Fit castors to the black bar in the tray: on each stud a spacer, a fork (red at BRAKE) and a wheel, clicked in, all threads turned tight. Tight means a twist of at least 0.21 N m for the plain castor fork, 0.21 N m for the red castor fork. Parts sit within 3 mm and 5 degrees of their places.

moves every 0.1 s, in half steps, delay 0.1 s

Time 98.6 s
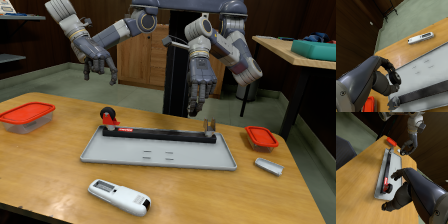C523 R447551433500600500597500475083t514497625i523595626m507596626r490540566l478539559e411538501 L530558411499600500485500599040t515481624i524427625m507426625r490457556l478458551e588546471

L574504561501486499500
L553518543501490499500
L531530525501494499500
L514532511t501481496i498508499m500511497e514516520
L503526506t501484497i499506499m500509498
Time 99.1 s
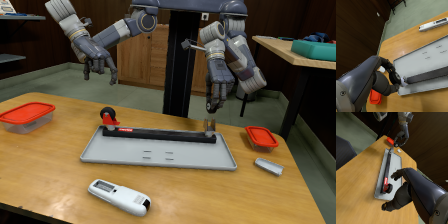C523 R447551433500600500597500475083t514497625i523595626m507596626r490540566l478539559e411538501 L544562423500600500475500597040t515481624i524427625m507426625r490457556l478458551e596554480

L501512501
hold
L501498501m500510497
hold
L501502501
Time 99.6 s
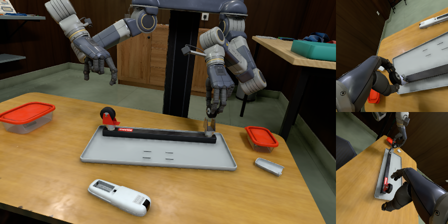C523 R447551433500600500597500475083t514497625i523595626m507596626r490540566l478539559e412538501 L544565423500600500475500597040t515481624i524427626m507426625r490457556l478458551e597554481

L500514500500504500500
L500526500501508499500
L501530501
L501530501
L501524501
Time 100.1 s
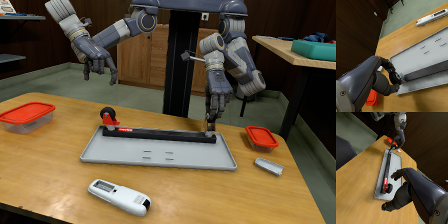C523 R447551433500600500597500475083t514497625i523595626m507596626r490540566l478539559e412538501 L544571423501600501479499598040t515481624i524427626m507426625r490457556l478458551e597558484

L501518501
L500510503
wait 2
Lt501480496i498508498m499511497
L501502501t503470491i498514496m499516494r500500501
L501510501t503467490i498515496m499518494
